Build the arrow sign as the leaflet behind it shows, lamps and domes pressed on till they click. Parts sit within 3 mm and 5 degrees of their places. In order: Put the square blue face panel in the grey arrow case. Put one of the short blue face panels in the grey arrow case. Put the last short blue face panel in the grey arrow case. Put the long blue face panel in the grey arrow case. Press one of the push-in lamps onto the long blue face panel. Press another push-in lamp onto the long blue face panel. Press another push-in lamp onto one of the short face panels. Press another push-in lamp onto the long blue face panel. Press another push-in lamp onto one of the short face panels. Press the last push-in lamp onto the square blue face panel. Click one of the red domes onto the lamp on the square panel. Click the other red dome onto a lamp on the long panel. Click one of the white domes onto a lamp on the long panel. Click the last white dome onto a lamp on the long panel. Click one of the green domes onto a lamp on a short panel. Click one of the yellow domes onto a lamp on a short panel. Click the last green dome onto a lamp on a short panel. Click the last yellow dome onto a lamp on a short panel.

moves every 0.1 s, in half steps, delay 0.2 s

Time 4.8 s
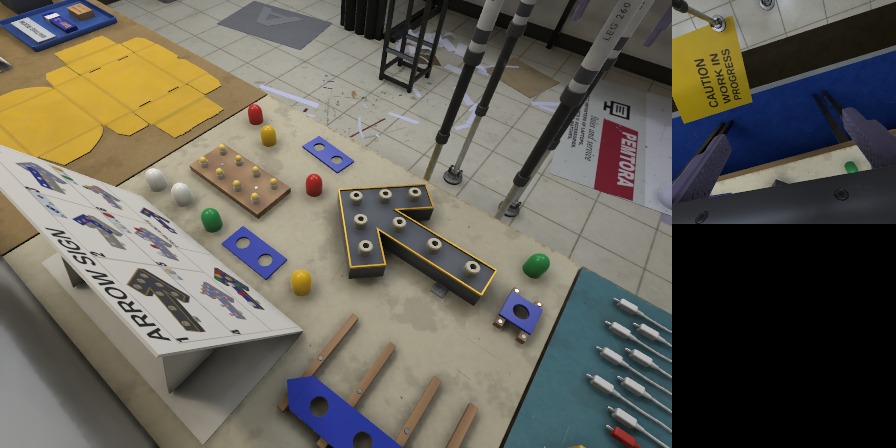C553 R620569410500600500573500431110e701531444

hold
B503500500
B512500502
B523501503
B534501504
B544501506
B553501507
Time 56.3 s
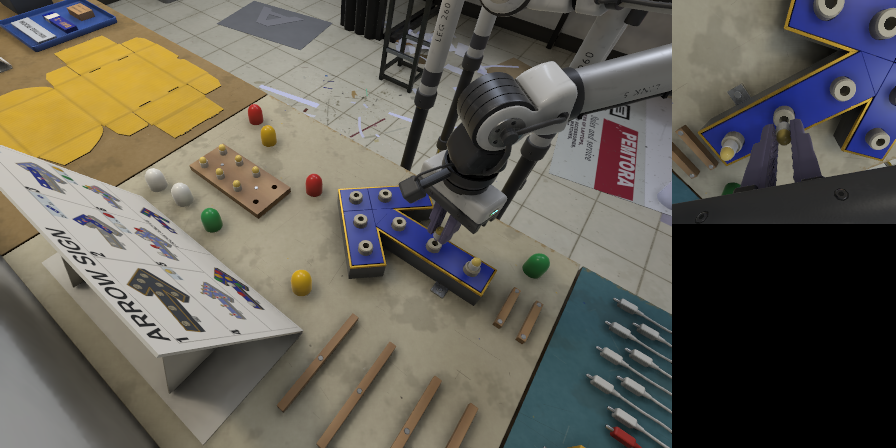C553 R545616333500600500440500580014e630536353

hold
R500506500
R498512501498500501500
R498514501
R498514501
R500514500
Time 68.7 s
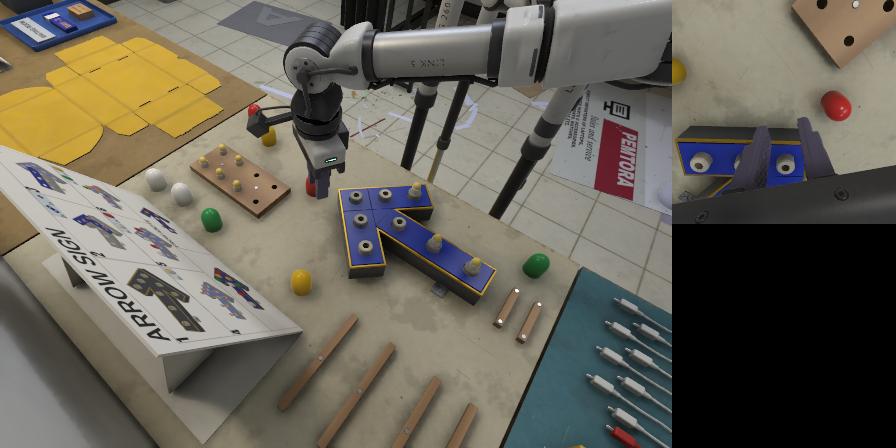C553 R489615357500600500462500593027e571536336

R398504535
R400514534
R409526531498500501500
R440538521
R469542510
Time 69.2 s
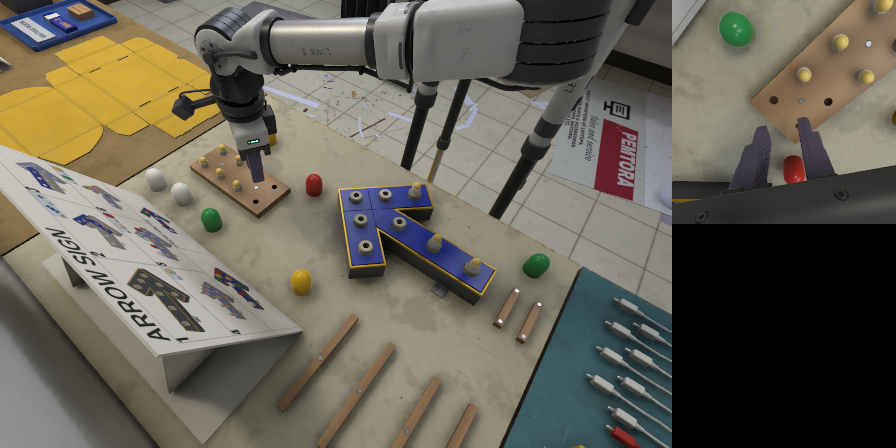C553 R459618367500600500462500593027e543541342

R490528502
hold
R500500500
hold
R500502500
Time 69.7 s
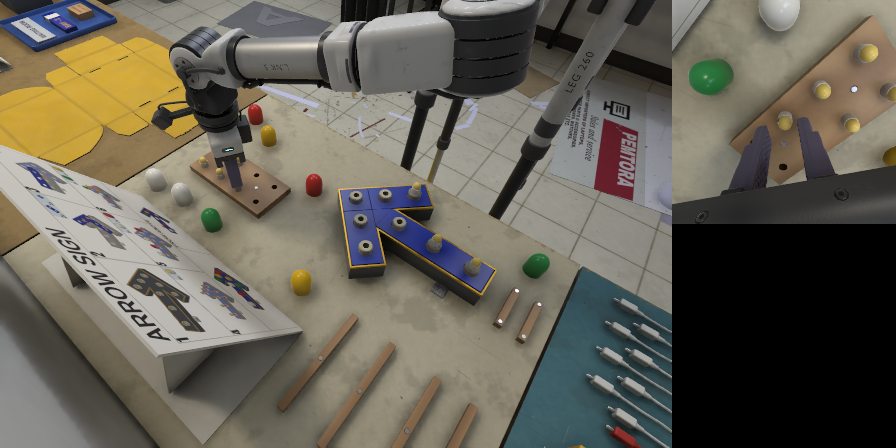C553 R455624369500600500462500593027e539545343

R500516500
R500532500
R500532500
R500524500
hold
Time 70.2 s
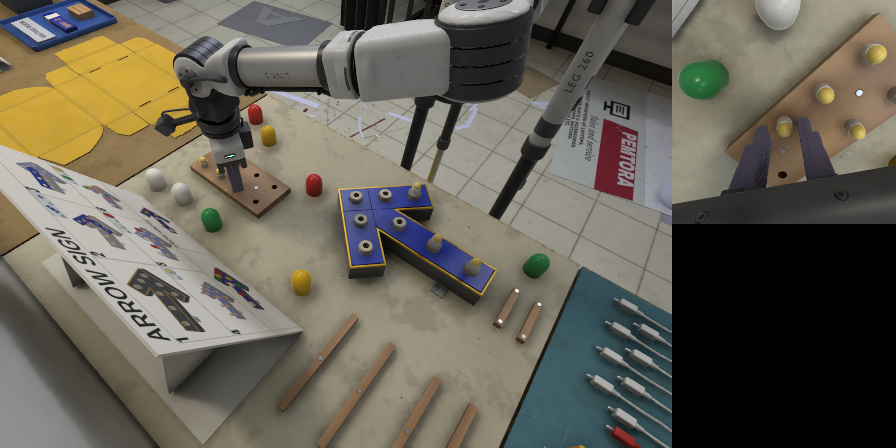C553 R455629369500600500462500593027e538547343

hold
R500500500500500500479
hold
hold
hold
hold
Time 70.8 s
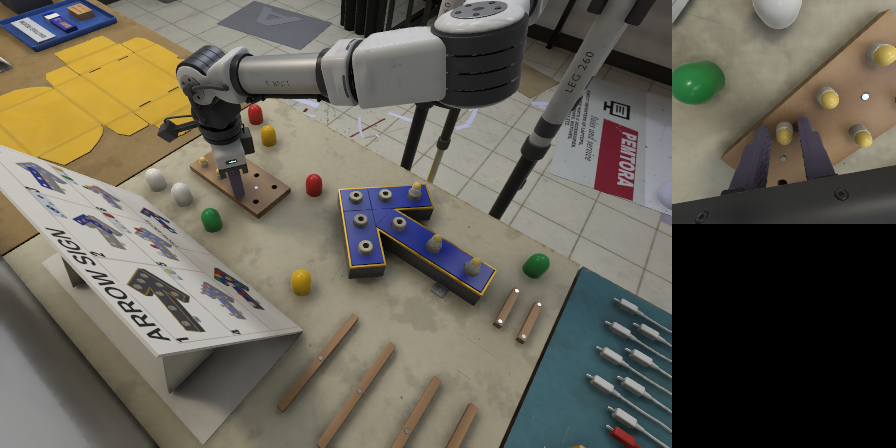C553 R455631369500600500462500593018e538548343

hold
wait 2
R500468500
R506436498
R528422489e536464488
R555430481e561462481
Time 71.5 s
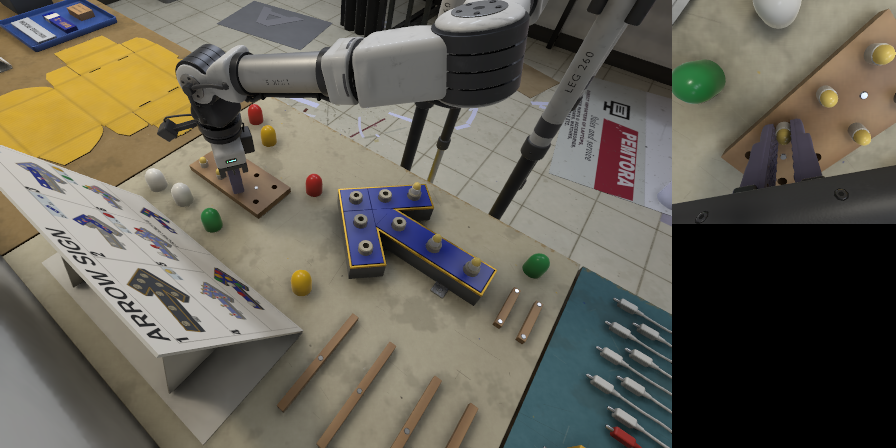C553 R455626369500600500462500593014e539544343

R578454474e577470477
R594478470e594476477
R597492469
R599498468
R601500467
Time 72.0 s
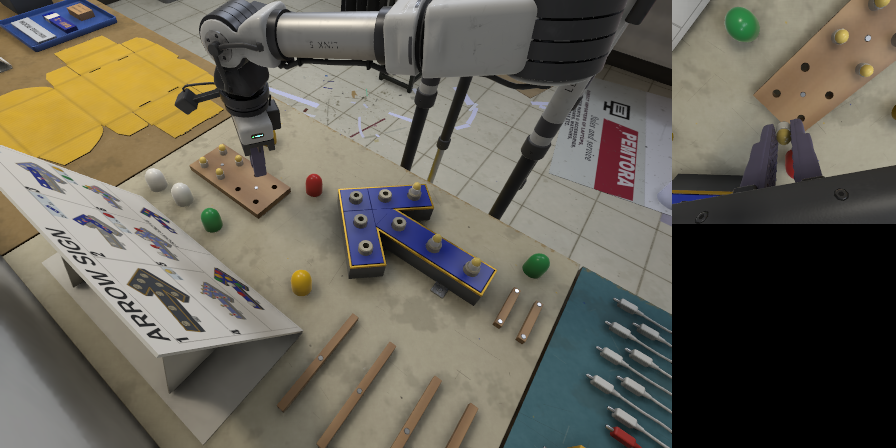C553 R476613362499600499463500593014e562536337

R600500466502500499500
R598500466
R597500469
R599500468
R599500468
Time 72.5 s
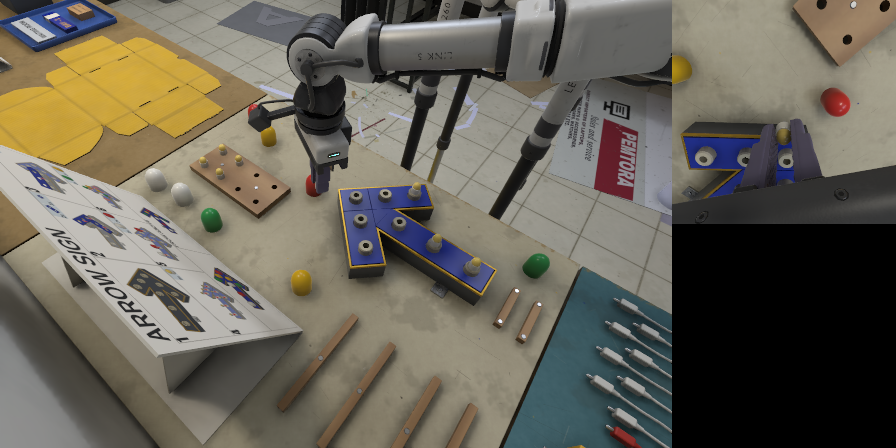C553 R504613353499600500462500593014e591534337

R597502467
R589506470
R569516478e566510526
R544520485
R521514492
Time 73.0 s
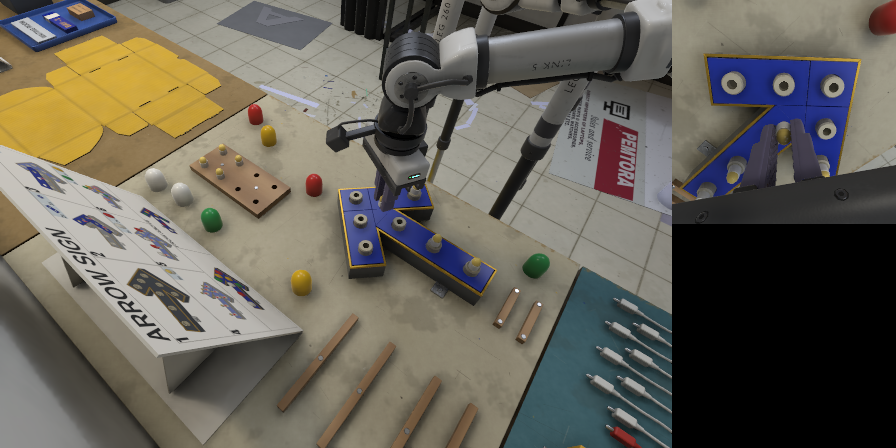C553 R527614345499600500462500593014e616533345

hold
hold
hold
R501506502
R501512502
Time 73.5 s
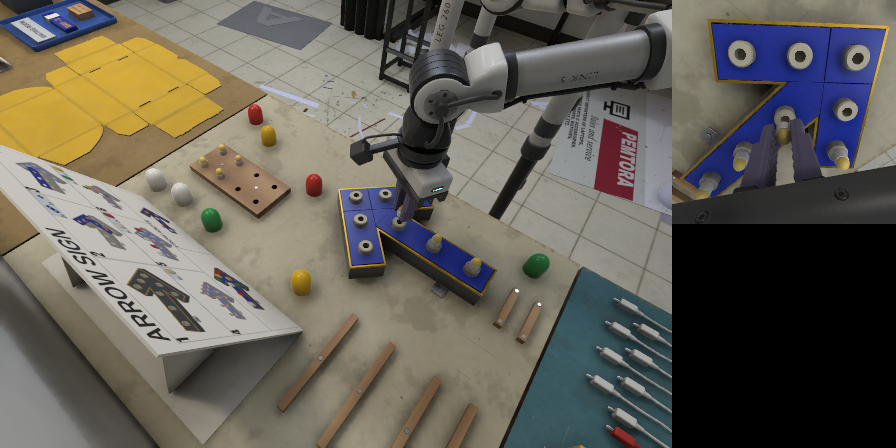C553 R531616343500600500462500593014e618534346

R498514501
R498514501
R500514500
R502514499
R500516500
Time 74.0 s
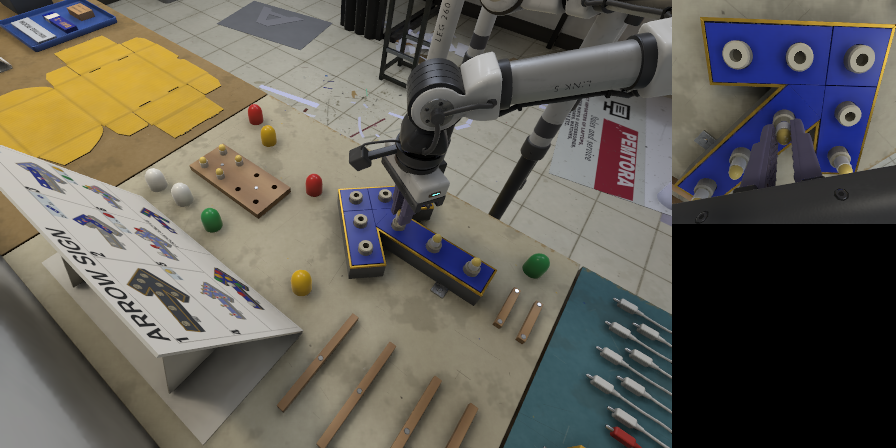C553 R531620344500600500462500593014e617536345

R500514500
R500516500
R500520500
R500520500
R500518500
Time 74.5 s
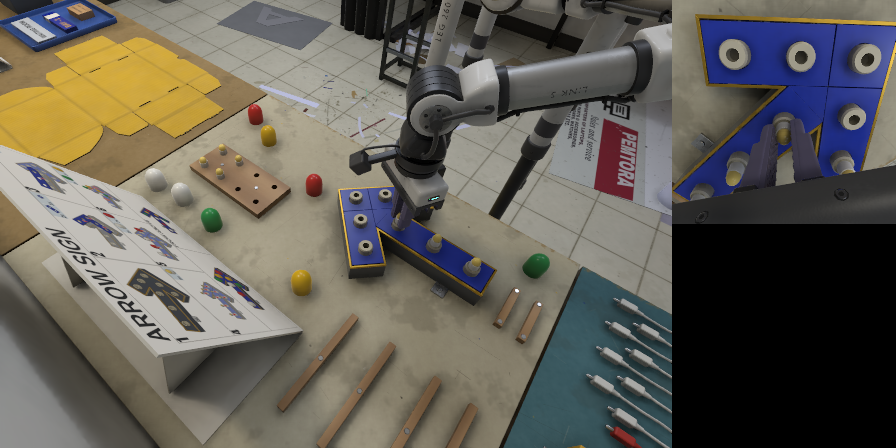C553 R531622344500600499462501593015e617537345

R500506500
R500496500
R500494500
hold
hold
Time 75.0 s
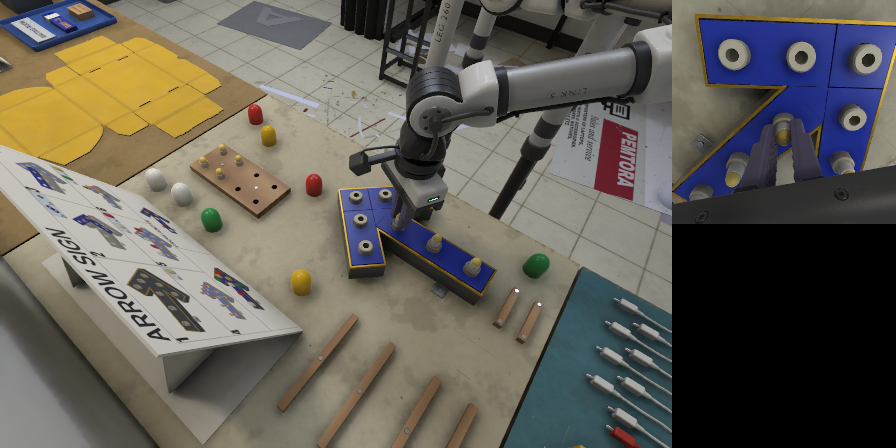C553 R531622344500600499462500593014e617537345

R500498500500500500510
R500500500
hold
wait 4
R496468501
R488438507
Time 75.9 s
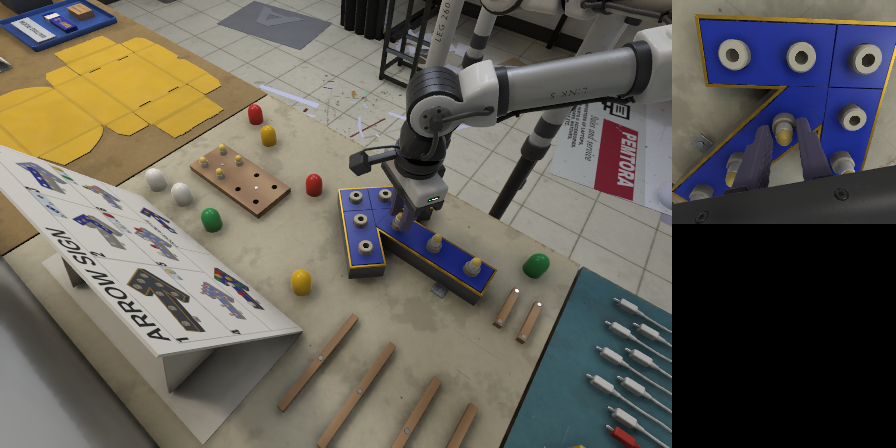C553 R531622344500600499462500593024e617537345

R461436521
R433452537500500500503
R415474546
R408490551
R406498551
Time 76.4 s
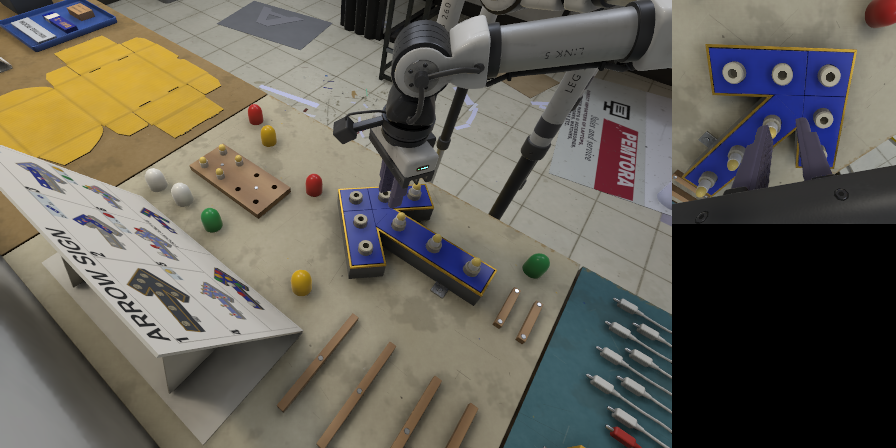C553 R520609350499600499462500593024e605530342

R408500551
R407502549500500500500
R405502549
R406500551
R406500551
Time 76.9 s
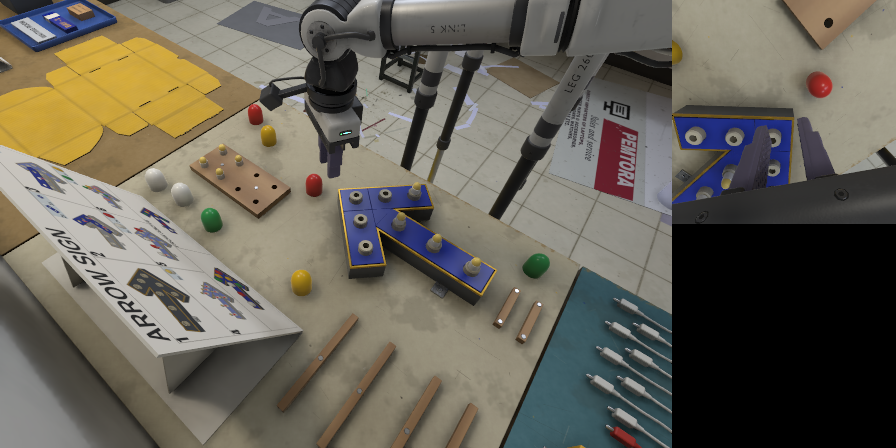C553 R495608364500600500462500593027e575530337

R408500551
R408502551
R408508551
R411518547
R423540540
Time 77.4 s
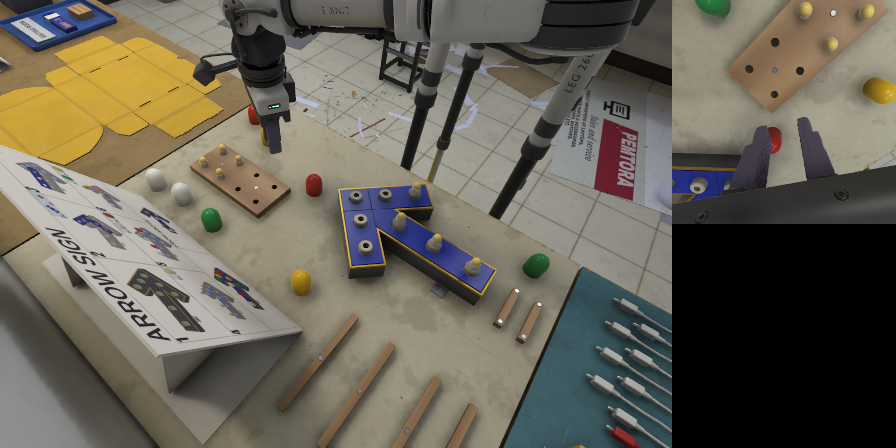C553 R469608378500600500462500593027e546533342

R442564533
R467566519
R488554507
R497530499
hold
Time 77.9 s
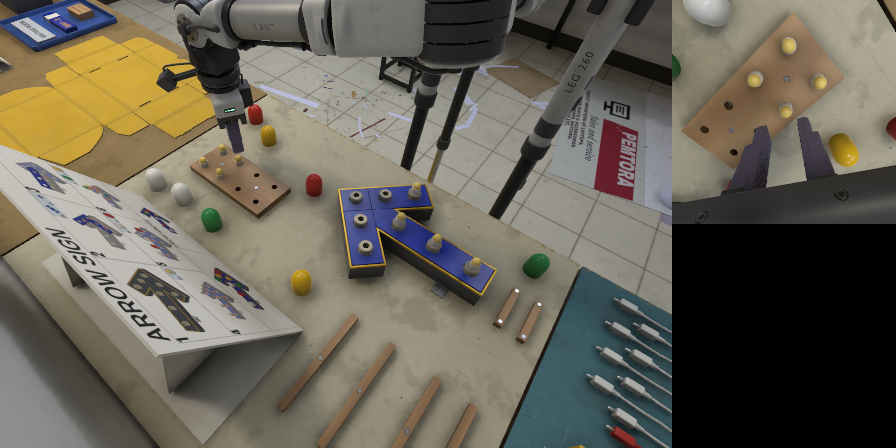C553 R453622387500600500462500593027e531542348

hold
hold
R500518500
R500534500
R501534502
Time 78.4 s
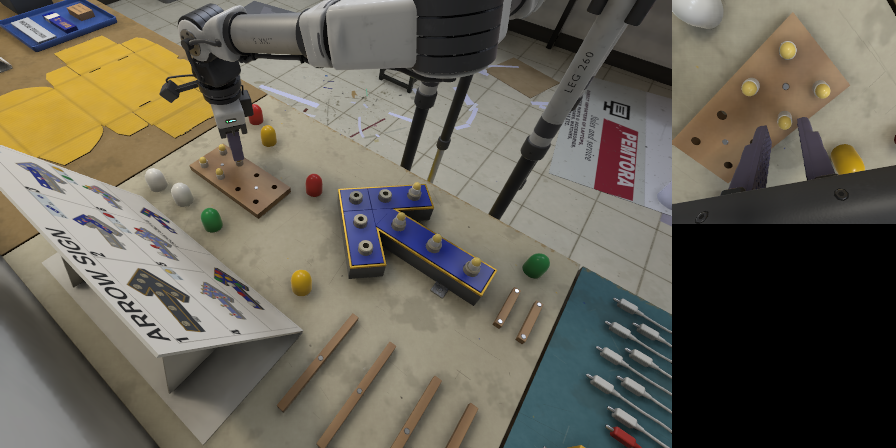C553 R453627386500600500462500593027e531543348

R500522500
R500510500
hold
hold
R500500500500500500479
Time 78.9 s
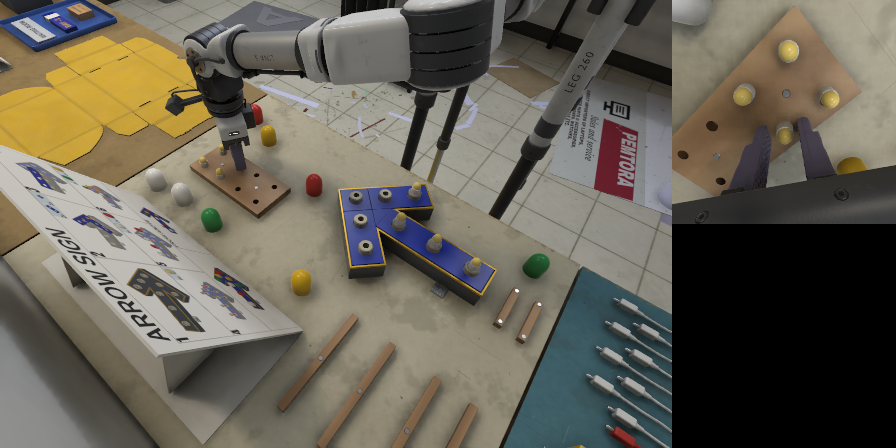C553 R453631386500600500462500593027e530546348

hold
hold
hold
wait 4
R500466500
R505432496
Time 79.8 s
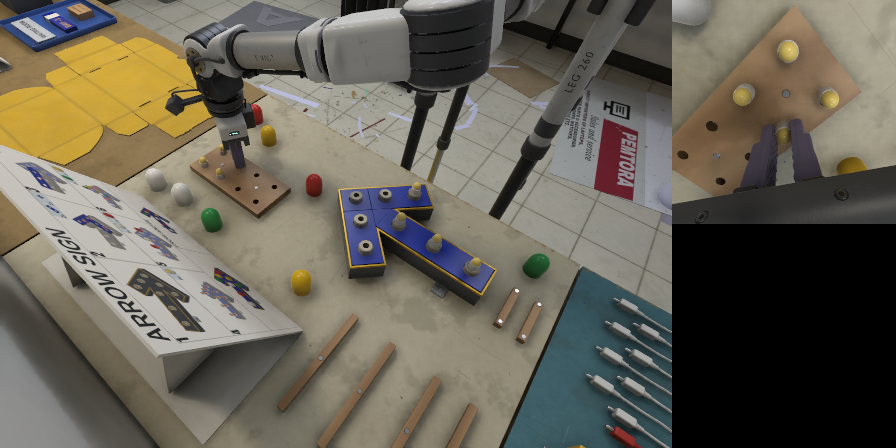C553 R453630386500600500462500593014e530546348

R526422477
R548432458
R565456441e579476467
R575478433
R580494430
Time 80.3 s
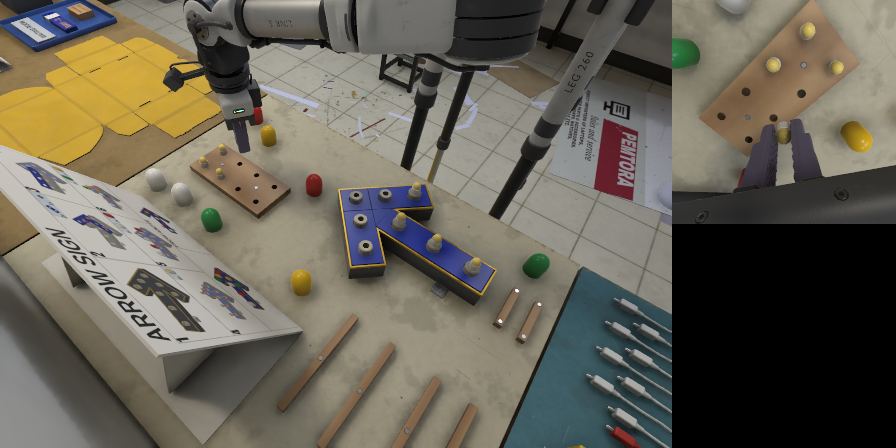C553 R462614378499600500462500593014e543536343

R581498428
R581500428
R581500428
R581500428
R580500428
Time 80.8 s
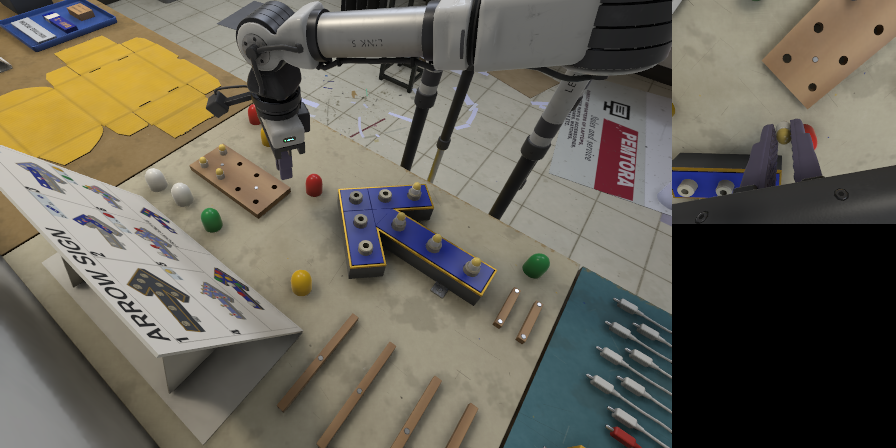C553 R484613358499600500462500593014e570534337

R580500428
R581500428
R580502428
R575506434
R558516450
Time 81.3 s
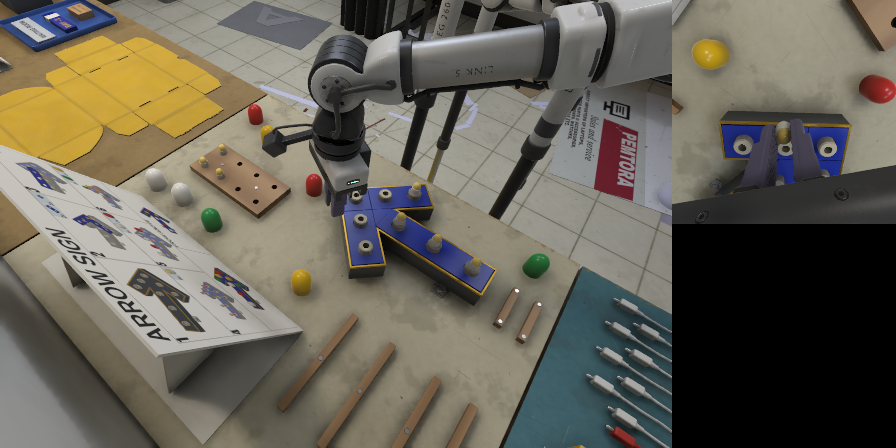C553 R507613339499600500463500593014e595533338

R536520467
R517514483
hold
hold
hold
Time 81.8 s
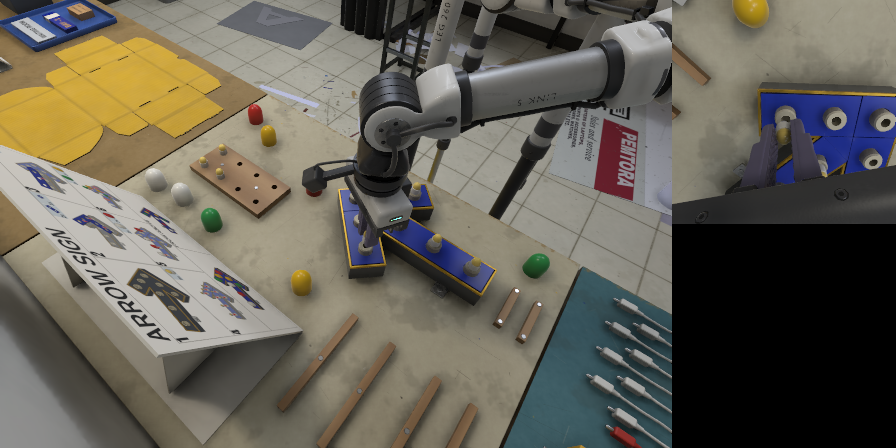C553 R516616331500600499462501593014e603535340

R499506503
R499512503
R501514502e503518497
R500512500e506514498
R500514500
R500514500
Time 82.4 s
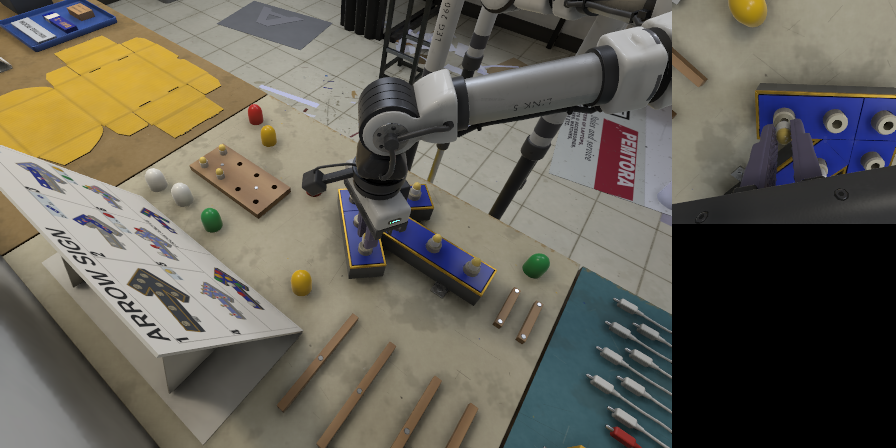C553 R516619331500600499462501593014e603537339

R500516500
R500516500
R500516500
R500520500
R500520500
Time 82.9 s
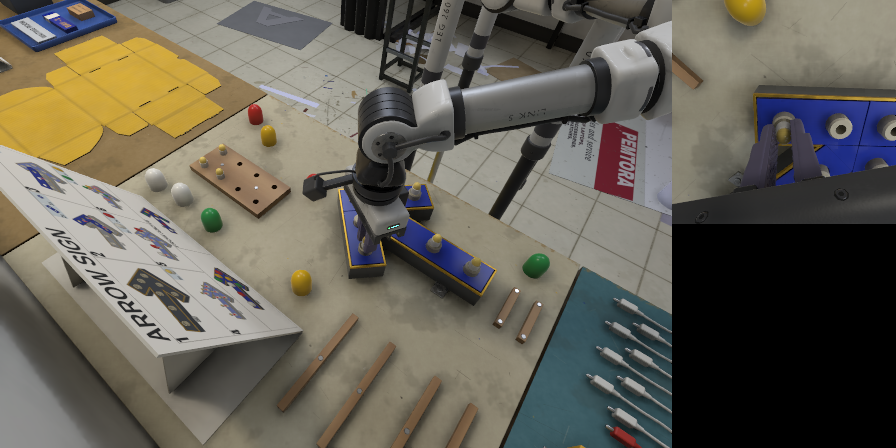C553 R516621331500600499462501593014e602538339

R500518500
R500510500
R500500500
R500498500
hold
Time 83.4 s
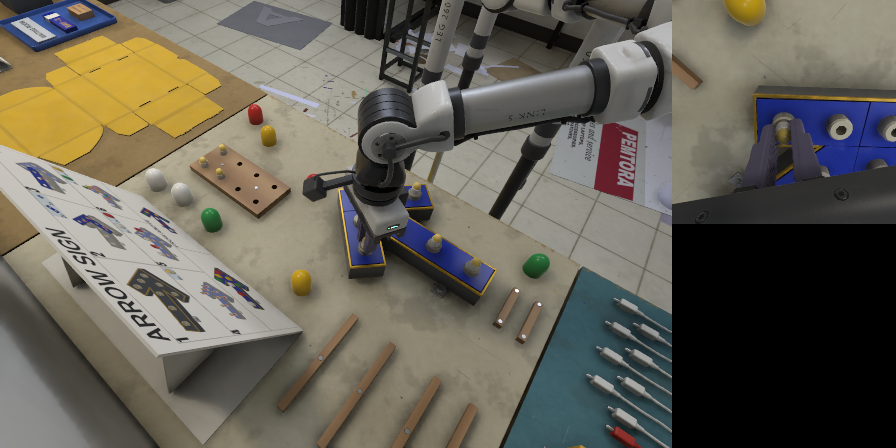C553 R516621331500600499462501593014e602538339

hold
R500498500500500500511
R500500500
hold
hold
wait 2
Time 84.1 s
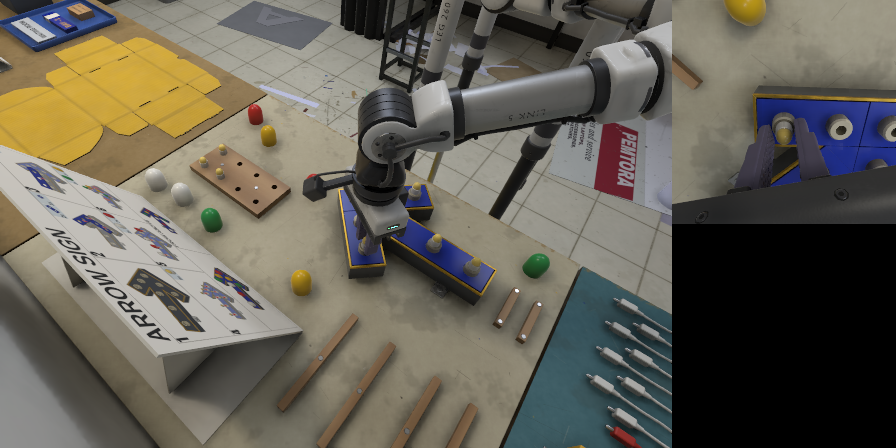C553 R516621331500600499462501593025e602538339

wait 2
R496470501
R490440506
R466438524
R439454541
R421474550
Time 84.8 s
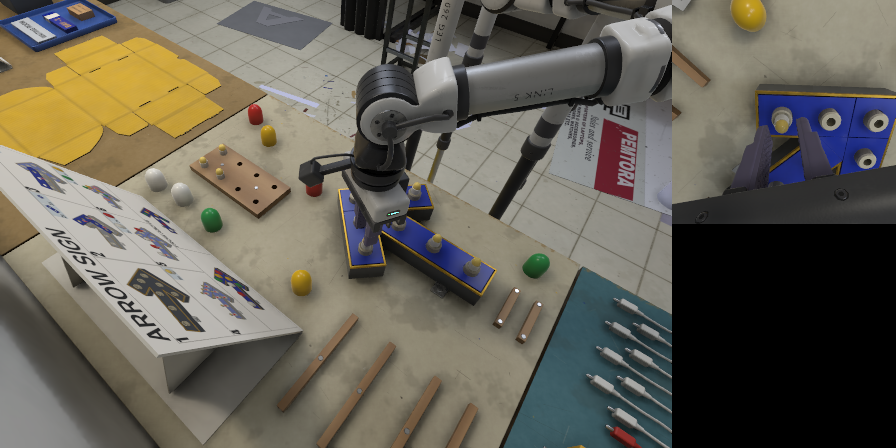C553 R512612333499600499462501593025e600533339

R415490552
R416498554
R416500554
R414500555
R415500557
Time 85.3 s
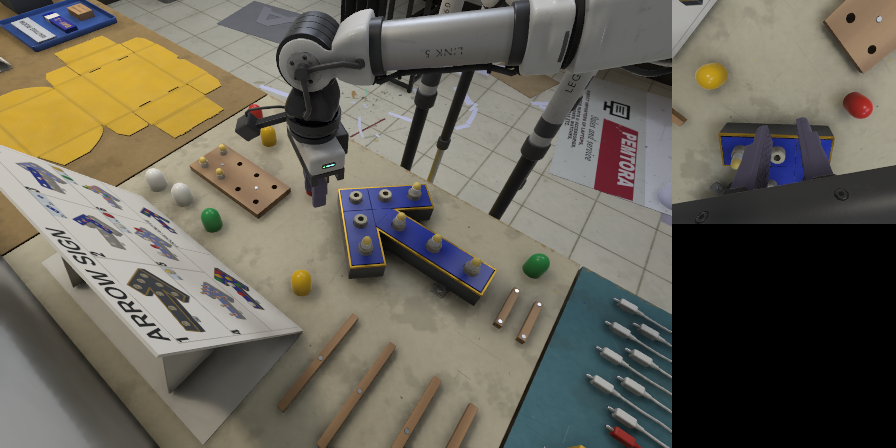C553 R487608349500600499462501593025e577532337

R415500557
R414500555
R414500555
R416502554
R416510554
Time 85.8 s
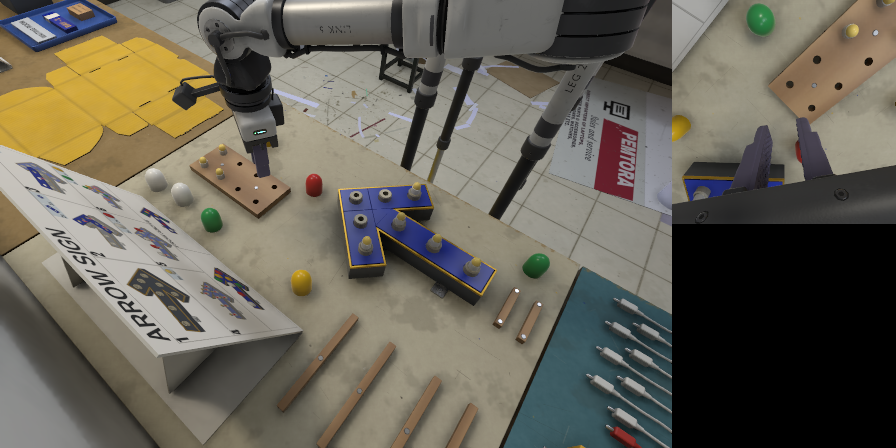C553 R466608363500600500462500593025e552533340

R419522551
R433544543
R450562532
R472564517
R490552506
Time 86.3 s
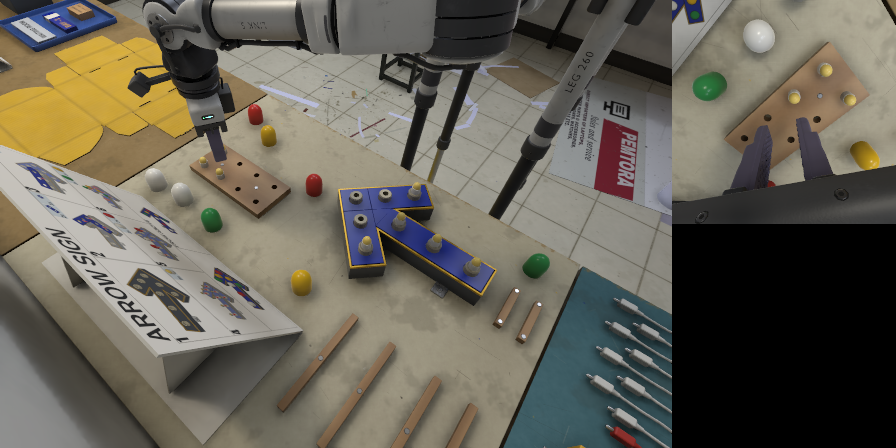C553 R446619376500600500462500593025e530541348

R499528503
R500508500500500500500
hold
hold
R500518500
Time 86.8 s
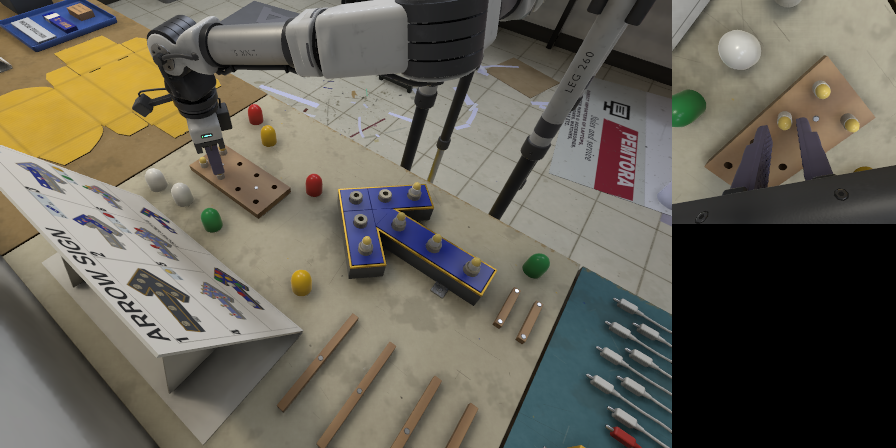C553 R445624377500600500462500593025e528545349

R500532500
R501532502
R501522502
R500512500
hold
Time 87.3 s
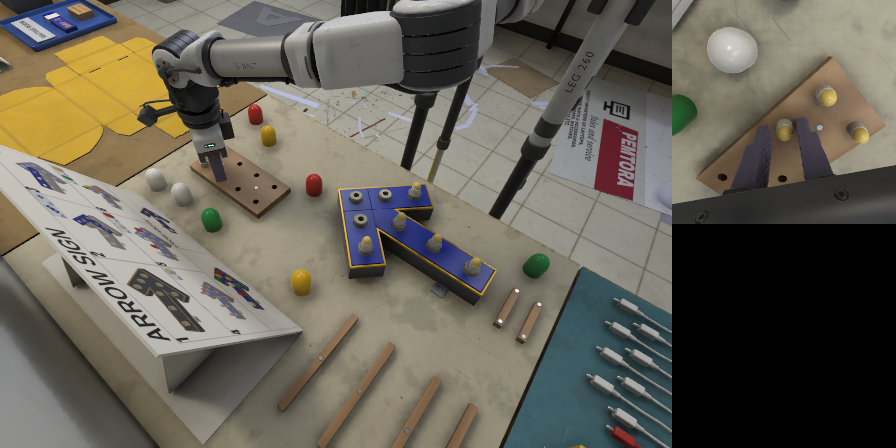C553 R445630377500600500462500593025e527548349

hold
R500500500500500500481
hold
hold
hold
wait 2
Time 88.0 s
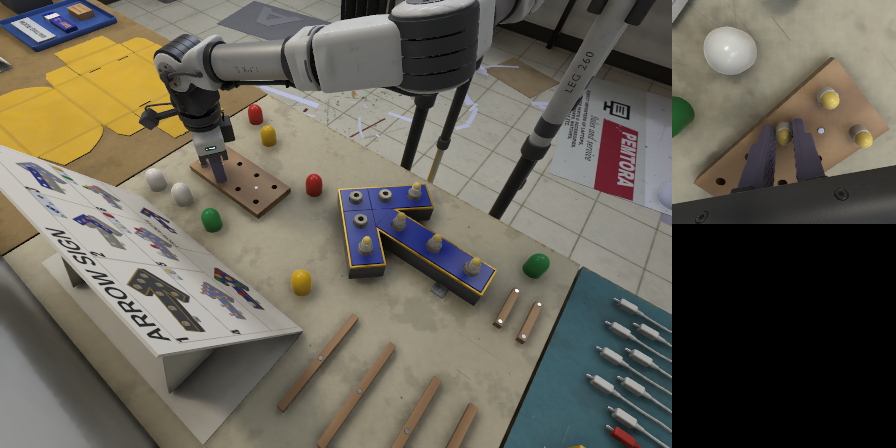C553 R445631377500600500462500593015e527548349

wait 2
R500466500
R506434500
R531422492
R560430488
R583454483
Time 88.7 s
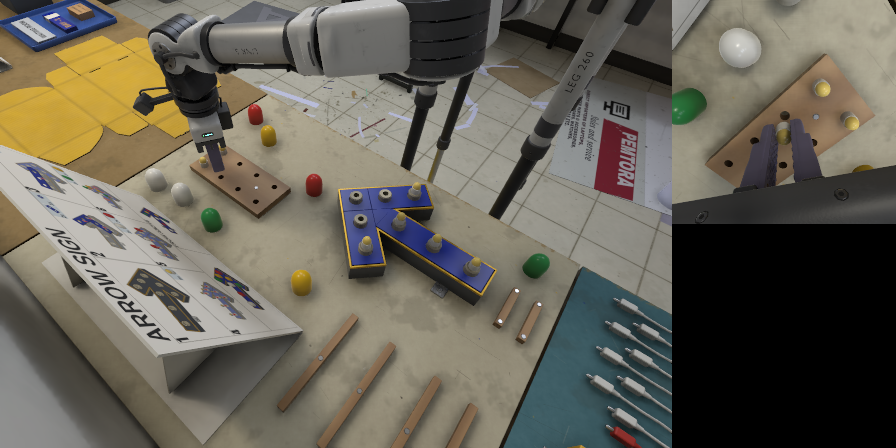C553 R448619376500600500462500593014e531541348

R599478479
R605492479
R605498479
R605502479
R605502479
